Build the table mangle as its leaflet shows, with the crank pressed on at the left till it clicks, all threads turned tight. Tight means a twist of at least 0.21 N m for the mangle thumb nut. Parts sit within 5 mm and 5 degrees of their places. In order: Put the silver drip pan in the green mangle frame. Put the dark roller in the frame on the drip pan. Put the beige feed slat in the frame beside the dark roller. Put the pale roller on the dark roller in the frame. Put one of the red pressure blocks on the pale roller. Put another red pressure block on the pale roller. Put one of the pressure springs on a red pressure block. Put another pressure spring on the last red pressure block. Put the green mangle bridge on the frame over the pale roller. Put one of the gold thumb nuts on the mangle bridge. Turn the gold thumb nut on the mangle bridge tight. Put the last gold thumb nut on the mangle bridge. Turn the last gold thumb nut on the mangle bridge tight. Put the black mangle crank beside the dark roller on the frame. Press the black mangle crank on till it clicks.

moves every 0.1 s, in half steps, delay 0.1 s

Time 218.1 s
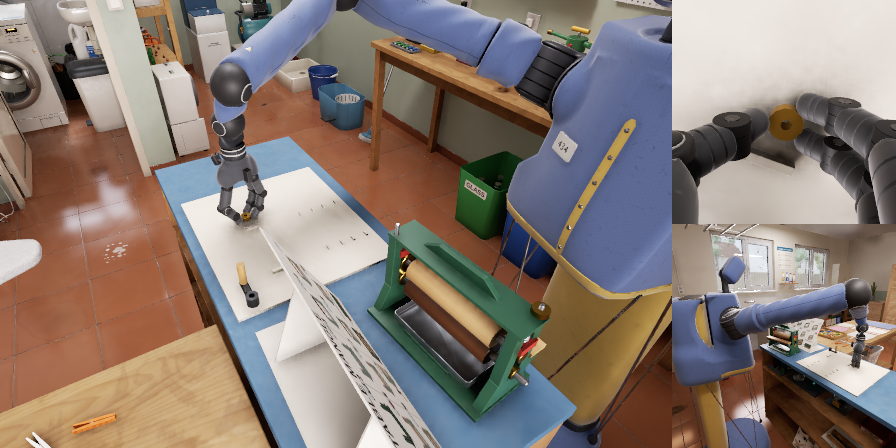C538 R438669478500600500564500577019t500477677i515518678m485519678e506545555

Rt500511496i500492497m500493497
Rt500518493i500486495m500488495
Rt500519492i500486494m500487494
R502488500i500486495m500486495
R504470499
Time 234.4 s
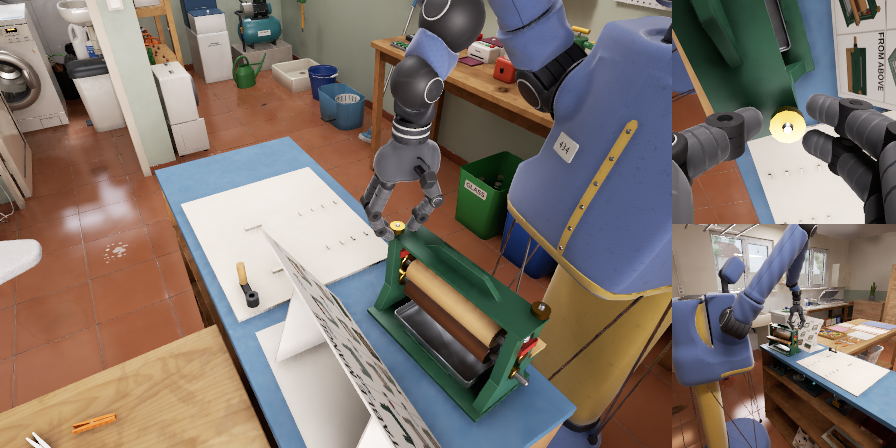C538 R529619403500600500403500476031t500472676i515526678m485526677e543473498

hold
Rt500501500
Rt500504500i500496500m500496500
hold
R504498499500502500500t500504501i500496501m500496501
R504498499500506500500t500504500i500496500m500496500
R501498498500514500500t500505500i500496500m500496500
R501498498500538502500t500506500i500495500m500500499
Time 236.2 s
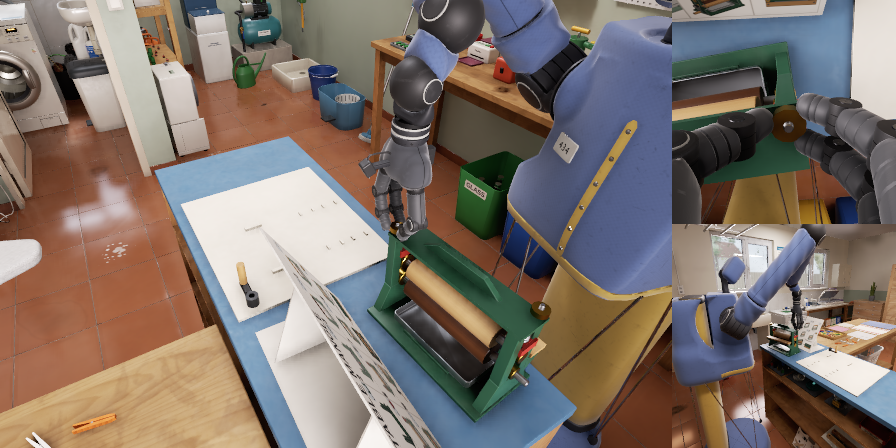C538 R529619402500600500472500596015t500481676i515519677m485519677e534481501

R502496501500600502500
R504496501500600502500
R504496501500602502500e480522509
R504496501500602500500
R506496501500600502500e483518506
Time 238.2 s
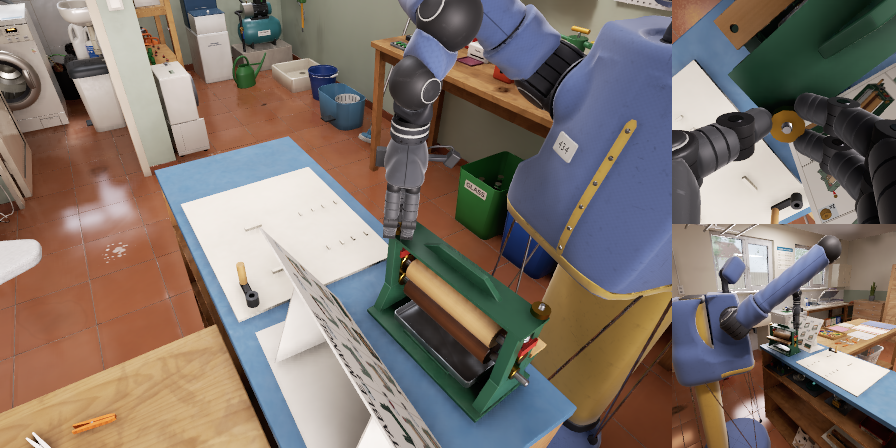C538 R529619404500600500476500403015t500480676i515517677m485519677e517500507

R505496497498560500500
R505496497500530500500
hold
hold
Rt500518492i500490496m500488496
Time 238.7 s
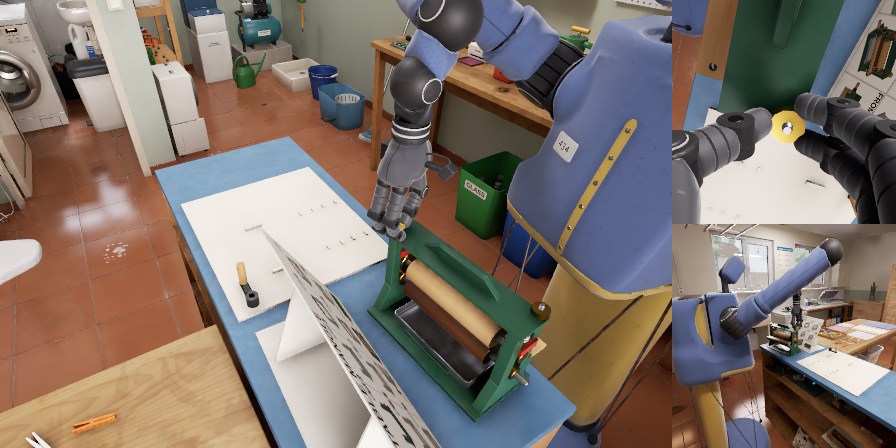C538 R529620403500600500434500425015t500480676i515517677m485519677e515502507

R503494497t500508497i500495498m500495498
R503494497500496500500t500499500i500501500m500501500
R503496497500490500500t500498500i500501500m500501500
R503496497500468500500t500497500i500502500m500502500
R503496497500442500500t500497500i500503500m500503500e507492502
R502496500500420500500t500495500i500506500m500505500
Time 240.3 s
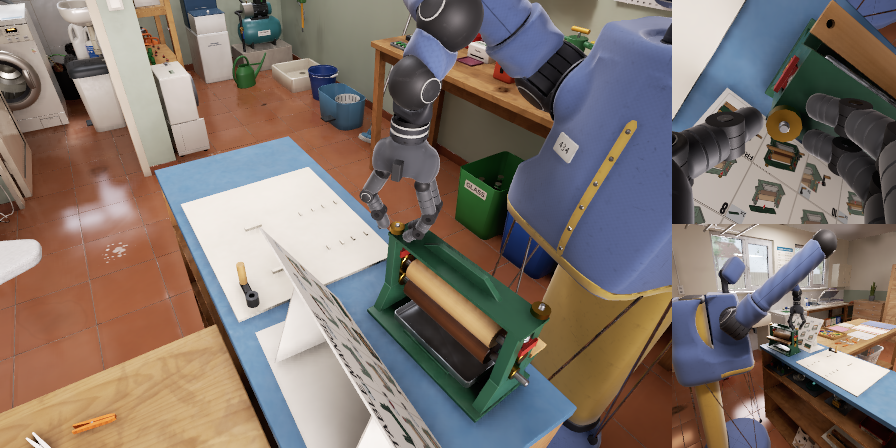C538 R529619403500600500594500465031t500472677i515526678m485526678e522493506

R501498498500400500500e514484497
R503498497502400500500
R503496495500400500500e516484496
R503498495500400500500
R501498498500400500500e516484496
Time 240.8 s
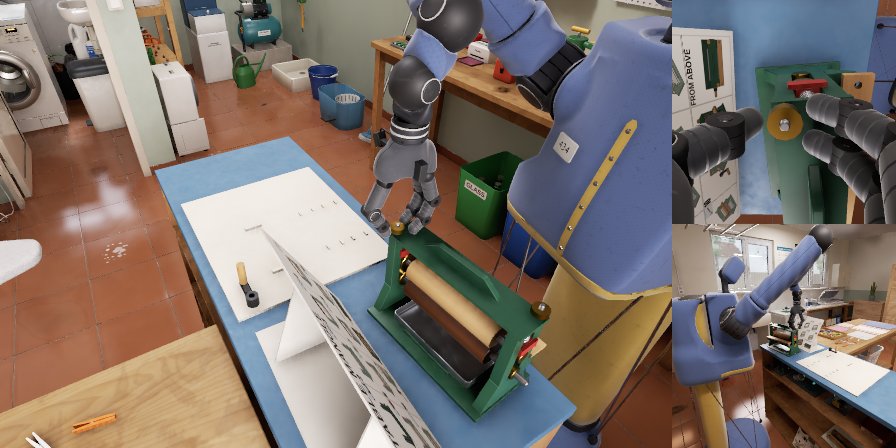C538 R528619403500600500585500553031t500472677i515526678m485526678e526488504

R504498499501400498500
R504498499501400498500e516482496
R505498497500400500500
R503498497500400500500e518482496
R505498497500400498500
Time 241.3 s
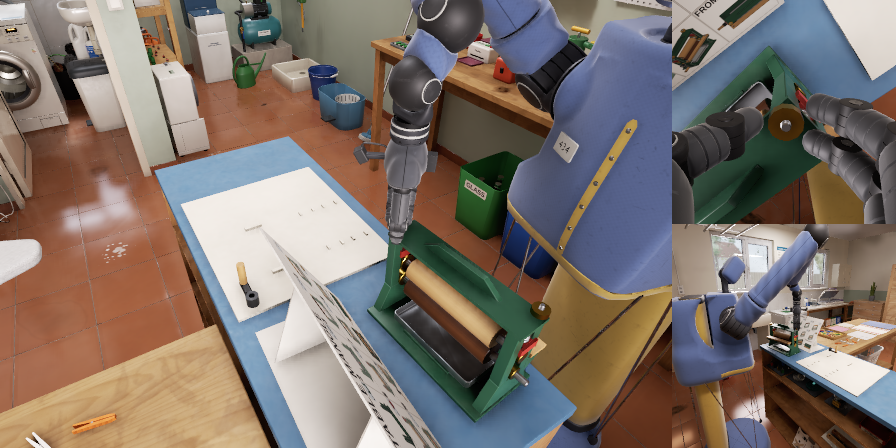C538 R529619403500600500509500600031t500472677i515526678m485526678e531483502

R504496499500400498500e518484496
R504498501500400500500
R504498499500400500500e519482493
R504498499502400500500
R504496499502400500500e519484491
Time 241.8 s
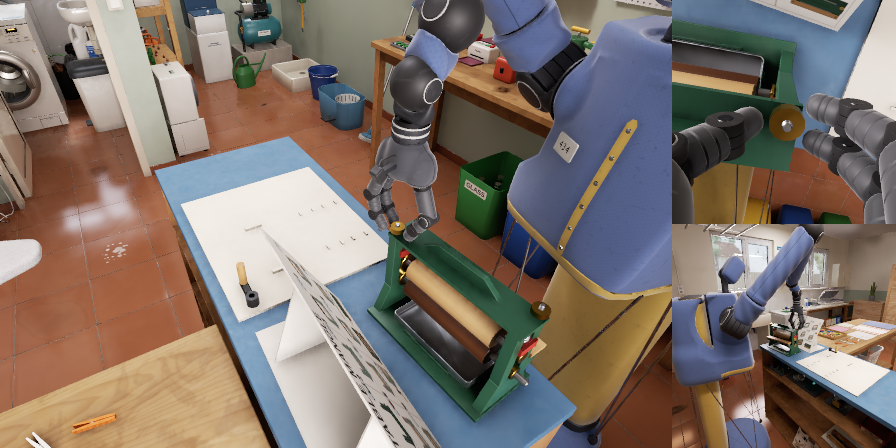C538 R529619403500600500427500568031t500472677i515526678m485526678e536478500

R504498499500400498500e519484495
R504498501500400498500
R504498501500408500500
R504498499500430500500
R501496498500458500500e509494496
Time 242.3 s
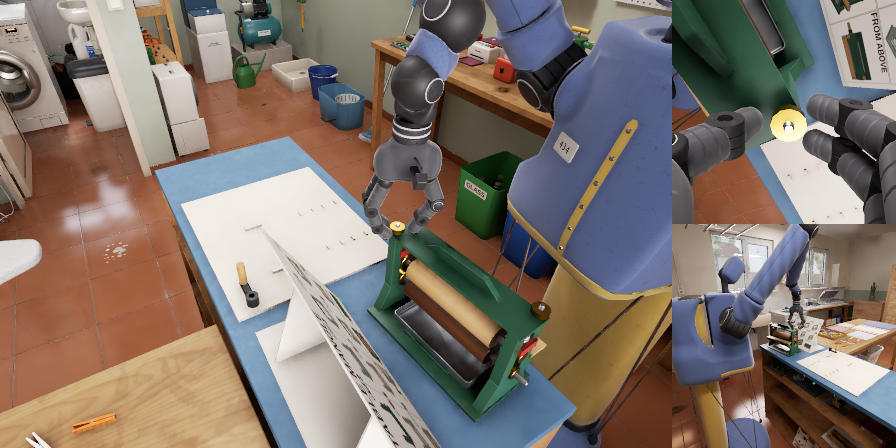C538 R530619403500600500401500488031t500472677i515526678m485526678e542474498

R501498498500480500500
hold
hold
hold
Rt500505500i500496500m500496500
R504498499500502500500
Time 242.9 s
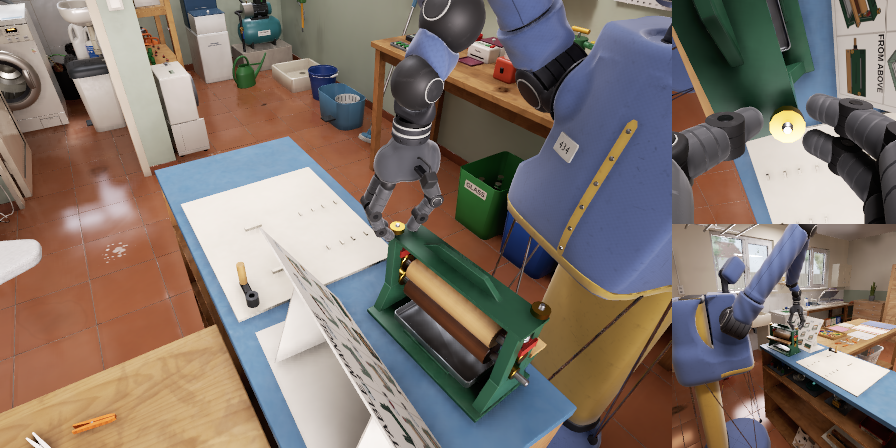C538 R529619403500600500403500475031t500472677i515526678m485526678e543473498

Rt500505500m500496500
R502498500500502500500t500505500i500496500m500496500
R501498498500506500500t500505500i500496500m500496500
R503498497500514500500t500502500i500496500m500495500
R503498497500538500500t500500499i500496501m500501500
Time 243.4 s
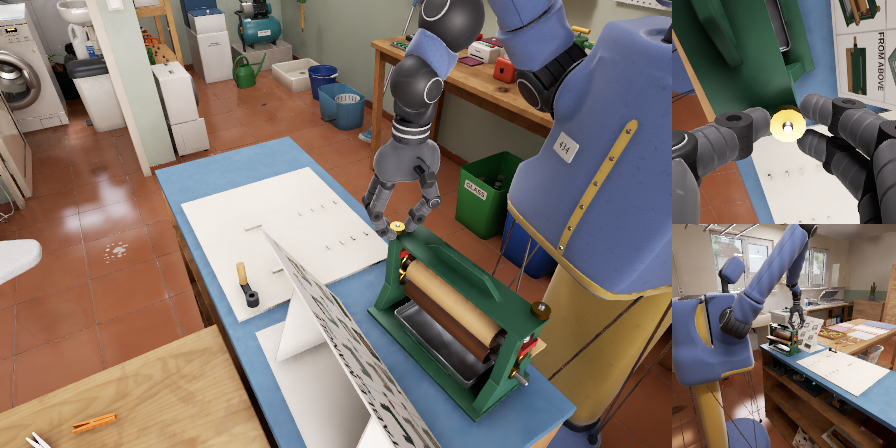C538 R529619403500600500403500477020t500479677i515521678m485521678e543473498

R501498498500564502500t500505498i500498499m500497499
R501498498500584502500t500513495i500493497m500491496e481514505
R501498498500594502500t500520493i500489495m500485495
R501498498500600500500t500521492i500488495m500485495e477520508
R501498498500600500500i500488495
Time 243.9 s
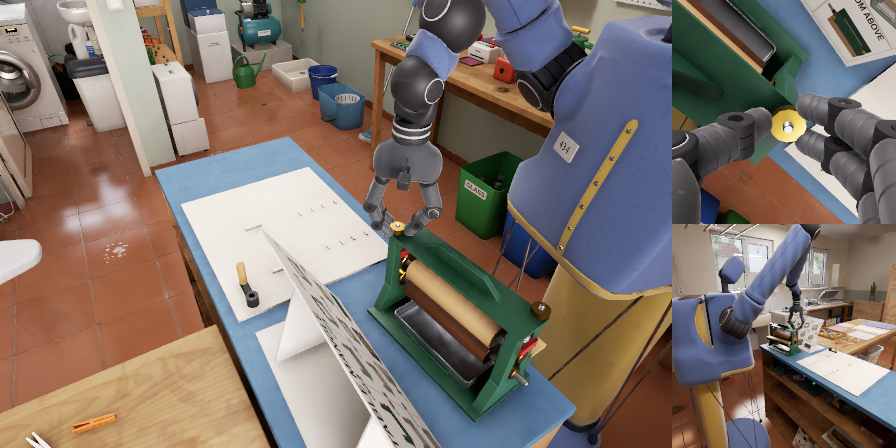C538 R529619403500600500406500535016t500480676i515518677m485520678e539476499

R500496500500600502500t500519492
R500496502500600502500e478520509
R502498501500600502500
R502498501500602502500e480520509
R502496501500602502500
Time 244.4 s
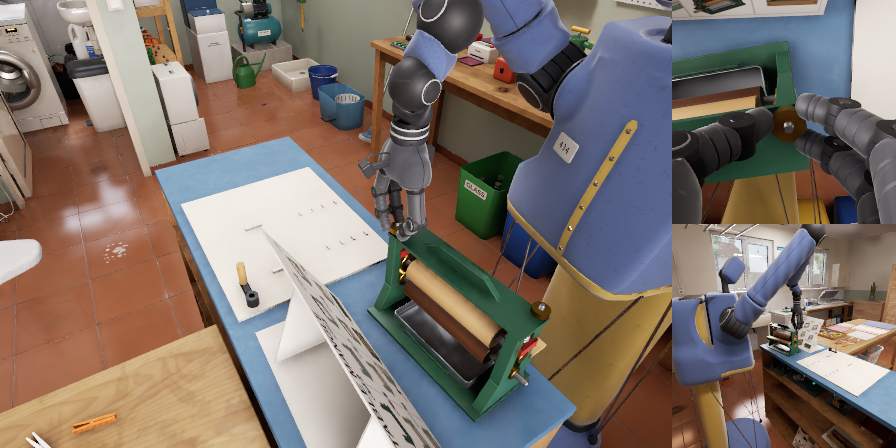C538 R529619402500600500471500596015t500481676i515518677m485520678e533481501

R503496503500600502500e480520509
R505496503500600502500
R505498503500600502500e479520507
R505498503500600500500
R506496501500600500500e481518507
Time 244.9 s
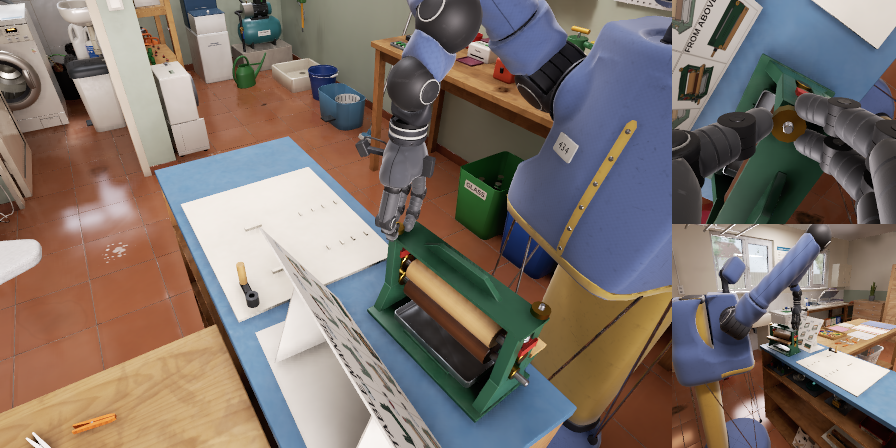C538 R528619403500600500558500581015t500481677i515517677m485519678e528486504

R506496501500600502500
R508496500500600502500e484518504
R508496500500600500500e483520508
R508498500500600500500e483520506
R508496498500600500500e481522505
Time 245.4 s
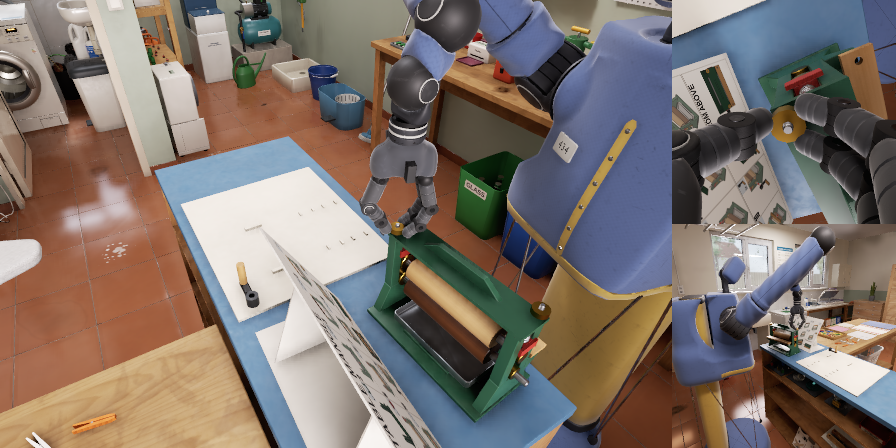C538 R528619403500600500600500503015t500481677i515517677m485519678e524491506

R508496498500600502500e482522504
R508496498500600500500e484520504
R507496496500600500500e483520506
R507496496500600500500e482522504
R507496496500600502500e482522504
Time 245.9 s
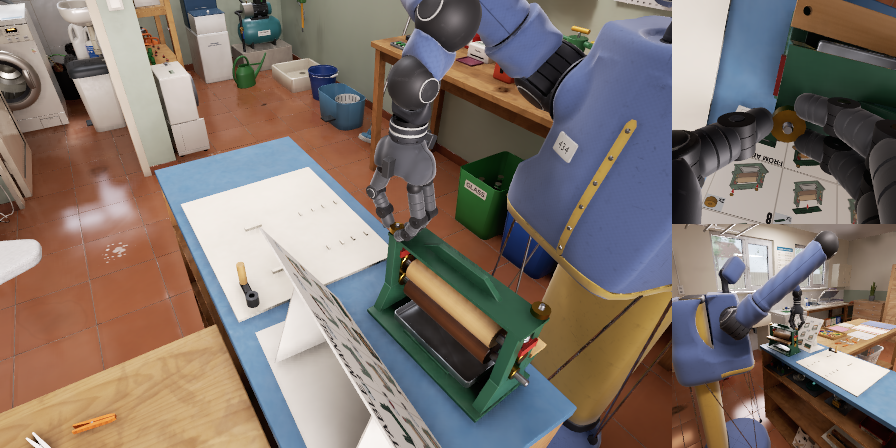C538 R528620404500600500563500423015t500481677i515517677m485519678e520495507

R507496494499600502500e484520504
R507496494498600500500e485520506
R505496495498600500500e484520504
R505496495500600500500
R505496495500590500500e488518503
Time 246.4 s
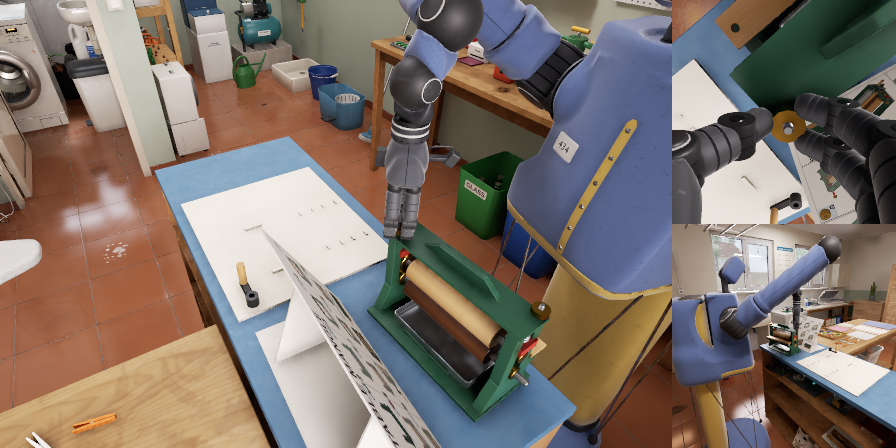C538 R529620404500600500477500403015t500481677i515517677m485519678e516500507

R503496495500562500500
R503496495499534502500
hold
hold
Rt500517493i500491497m500487495
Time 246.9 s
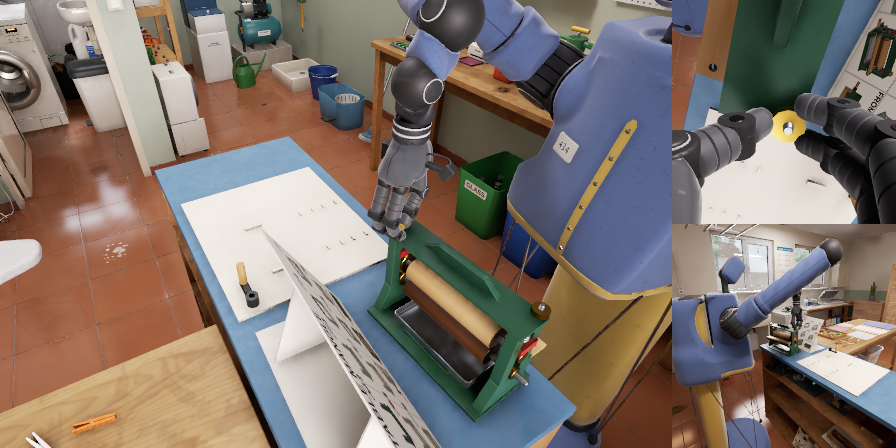C538 R529620404500600500433500426015t500481677i515517677m485519678e515502507

R501494496500498500500t500508497i500496499m500494498
R501494496500496500500t500499500i500501500m500501500
R501494498500490500500t500498500i500502500m500502500
R503494497500468500500t500498500i500503500m500503500
R504496499500442500500t500498500i500504500m500504500e507490502
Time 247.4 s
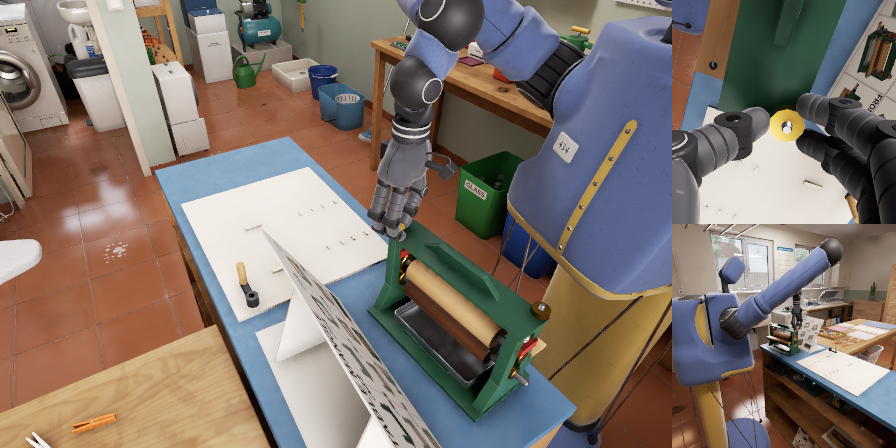C538 R529619403500600500437500422020t500477677i515519677m485521678e515502507

R502498500500420500500t500495499i500505500m500506500
R502498500500406500500i500505500m500504500e511486502
R502498500502402500500m500502500
R502498500502400500500t500499500i500502501e512486499
R500498498501400498500
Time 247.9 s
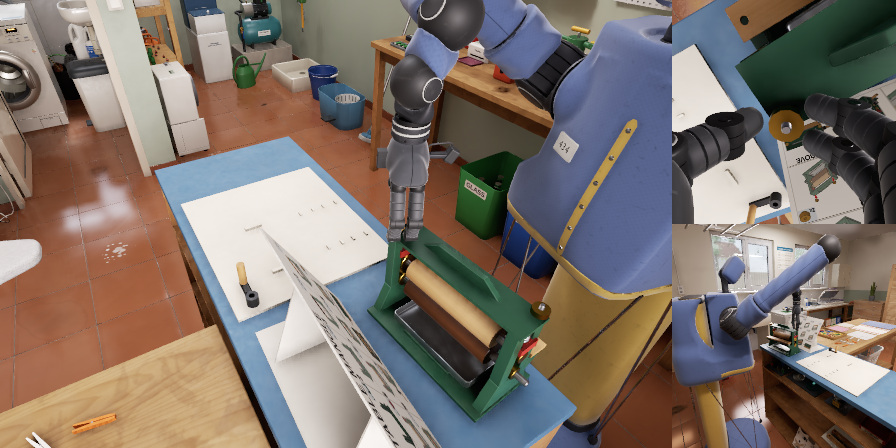C538 R529619404500600500510500401031t500472676i515525677m485526678e517499507

R500496498500400498500e513484501
R501498498500400500500
R503498497500400500500e514484497
R501498498502400500500
R501496498502400500500e512486499
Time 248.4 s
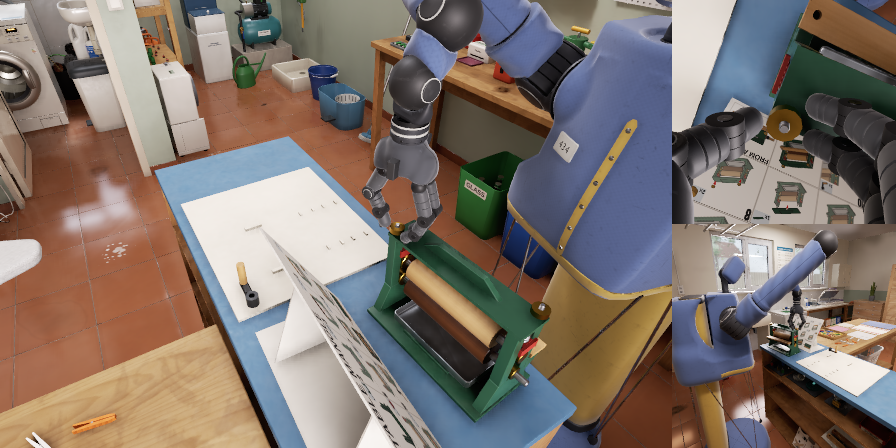C538 R529619403500600500585500448031t500472676i515526678m485526678e521494506

R501498498500400500500e514484499
R501498498500400498500
R501496498500400498500e514484497
R503498497500398500500
R503498495500400500500
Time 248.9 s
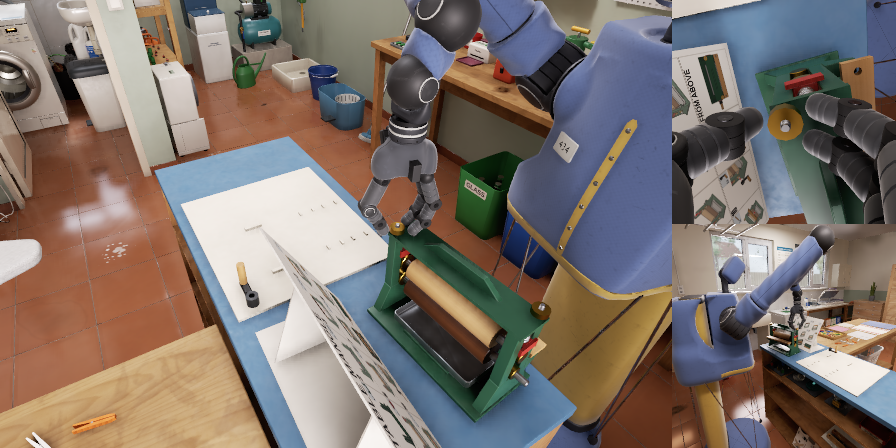C538 R528619403500600500593500536031t500472676i515526678m485526678e525489505

R503498495500400500500e515484494
R503498497500400500500
R504498499500400500500e519482493
R503498497502400500500
R504496499502400500500
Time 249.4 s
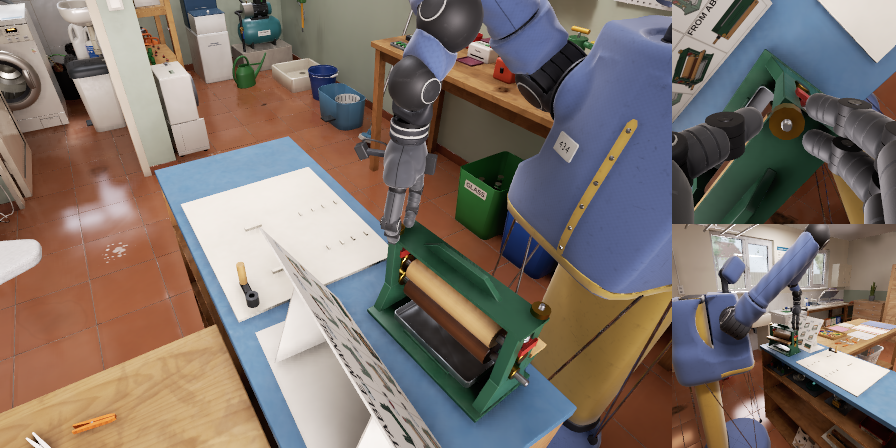C538 R528619403500600500528500596031t500472676i515526678m485526678e530484503

R505498497500400498500e516486496
R504498499500400498500
R504498499500400500500e519484495
R506498499500400500500
R506498499500400500500e519482493
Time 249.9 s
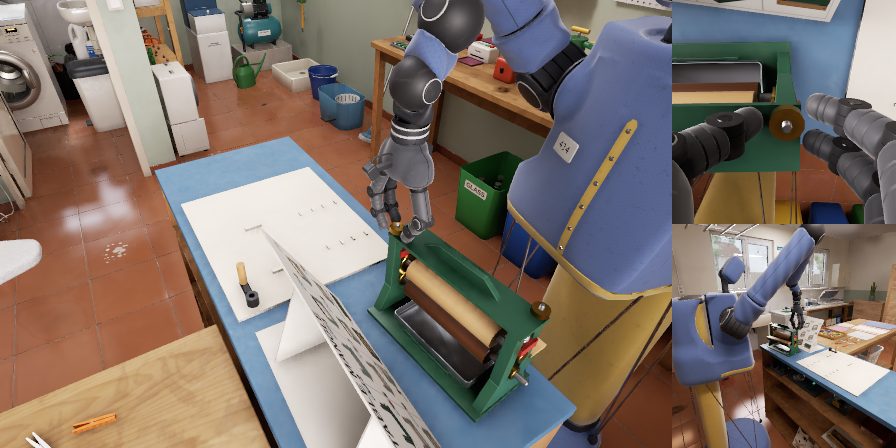C538 R529619402500600500441500581031t500472676i515526678m485526678e535480501

R504498501501400498500
R504498501501400498500e520484491
R502498500500400498500
R504496499500408500500
R504496501500430500500e513488493
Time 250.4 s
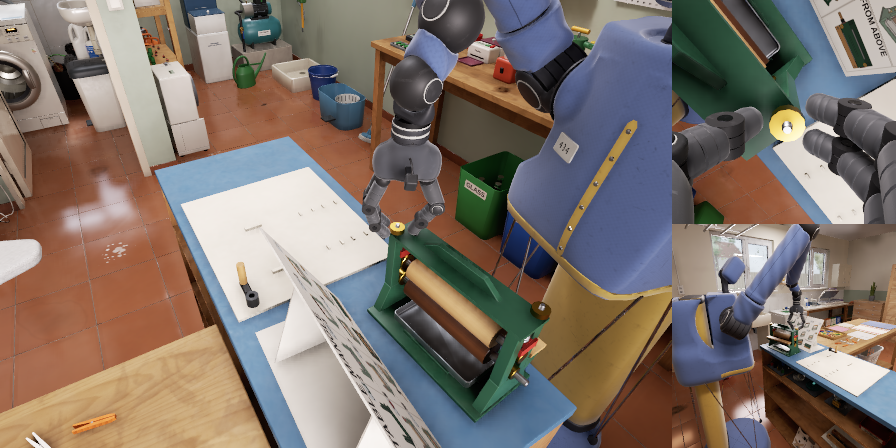C538 R529619403500600500400500503031t500472676i515526678m485526678e541475499

R502498500500456500500
R501498498500480500500
hold
hold
R504498499500500500500
Rt500505500i500495500m500495500
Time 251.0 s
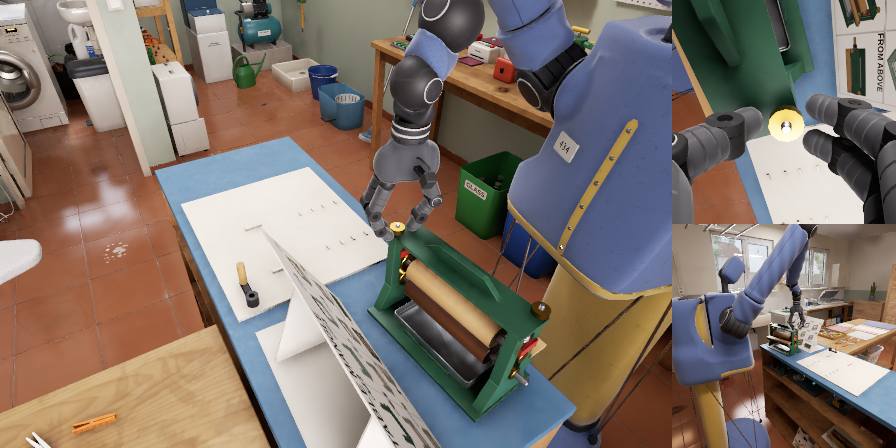C538 R529619403500600500403500475031t500472676i515526678m485526678e543473498

hold
Rt500505500i500494500m500495500
R501498498500502500500t500505500i500494500m500495500
R501498498500504500500t500505500i500494500m500495500
R504498499500506500500t500499500i500494500m500499500
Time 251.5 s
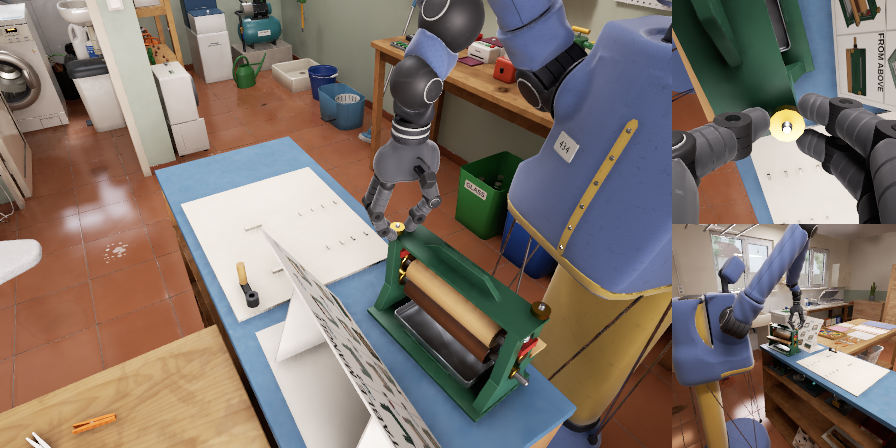C538 R529619403500600500403500476019t500478677i515519679m485521678e543473498

R504498499500518500500t500505498i500496498m500496498
R503500497500542502500t500512495i500491496m500491496
R503500497500568502500t500519492i500486494m500485494e484514504
R503498497500588502500t500517493i500488495m500487495
R501496498500596500500t500518493i500487495m500485495e478520509
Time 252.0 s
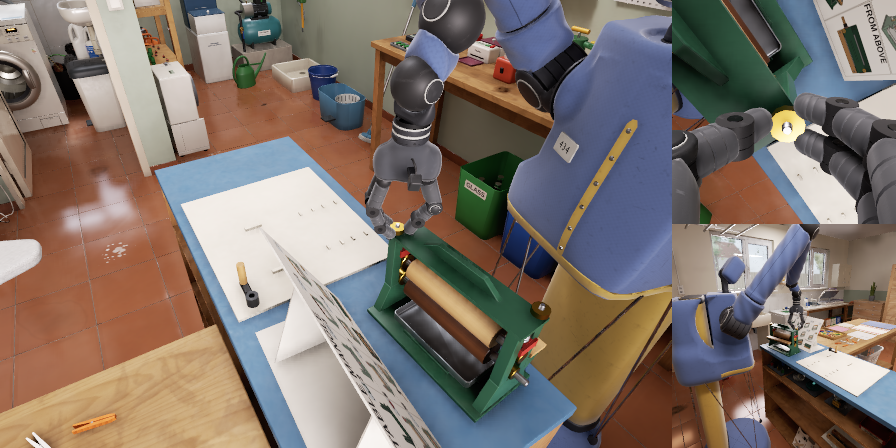C538 R529619403500600500401500513015t500480676i515517678m485519678e541474498

R501496498500600500500
R502496500500600502500e476520510
R502498500500600502500
R502498500499600502500e478520509
R502496500499600502500
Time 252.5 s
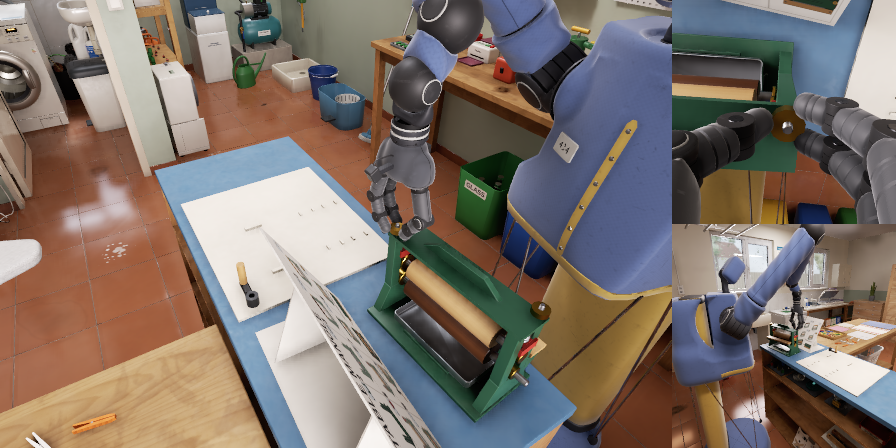C538 R529619402500600500449500586015t500480676i515517678m485519678e535480501

R504496499500600502500e479520507
R504498499500602500500
R504496499500600500500e480520509
R504496501500600502500
R504498501500600502500e481518507
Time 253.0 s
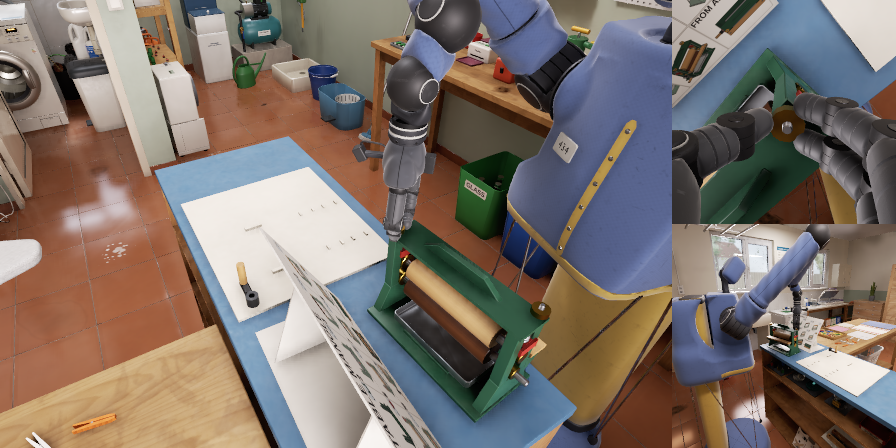C538 R528619403500600500538500593015t500480676i515516678m485519678e530485503

R504498499500600502500
R506496499500600500500e481520509
R506496499500600500500
R506496499500600502500
R506496499500600502500e481520507
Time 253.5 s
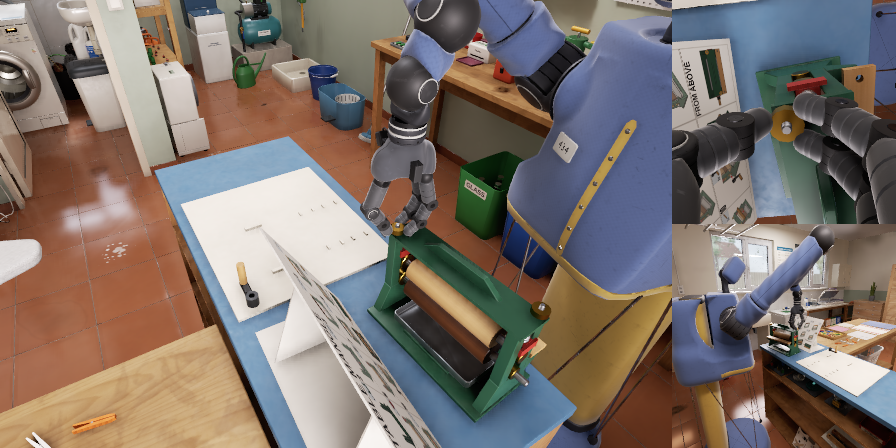C538 R528619403500600500596500526015t500480676i515516678m485519678e525489505

R506498499499600502500
R506496499499600502500e483518508
R505496497500600500500
R505496497500600500500e484520504
R505496497500600500500
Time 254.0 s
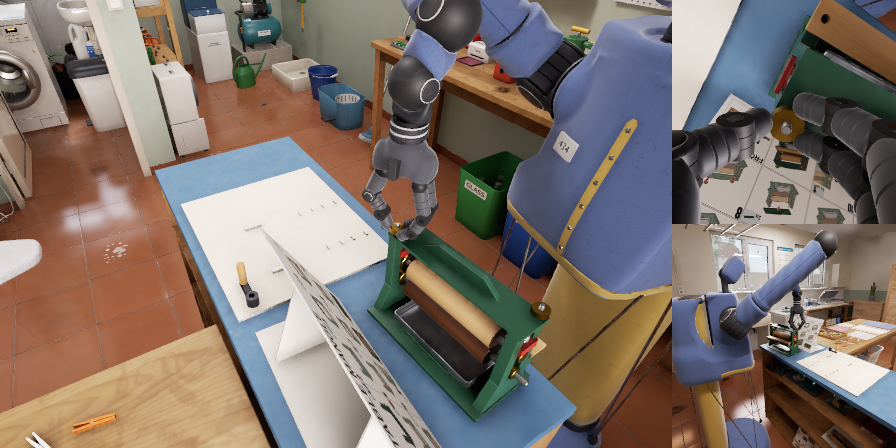C538 R528620404500600500580500440015t500480676i515516678m485519678e521494506

R505496497499600502500e487518505
R505496497499600502500
R505496495500600500500e486518503
R503496495500600500500
R505496495500600502500e486518503
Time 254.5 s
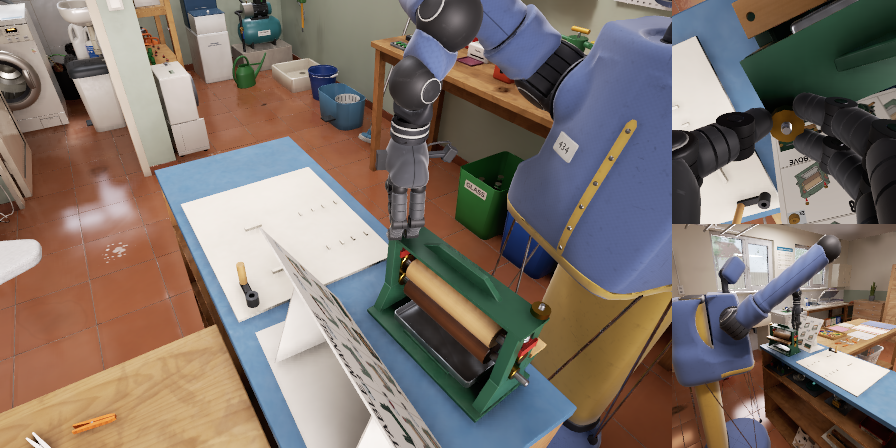C538 R529620404500600500501500400015t500480676i515516678m485519678e517499507

R503496495499600502500
R503496495498586500500e489514505
R503496497500556500500
R503496497500528500500
hold
